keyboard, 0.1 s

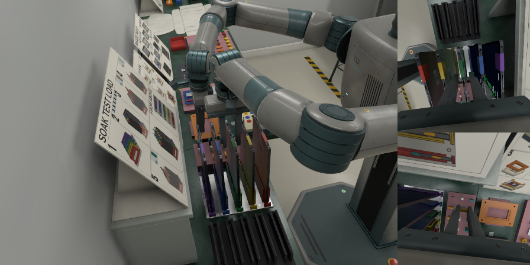R -75 740 886, -8 100 -1, -14 0 99, 20. L 27 660 708, 0 100 0, -99 0 -14, 30. Camera 893, -7 65 75, 99 11 0

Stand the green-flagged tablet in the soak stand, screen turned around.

R> x19 L> z6
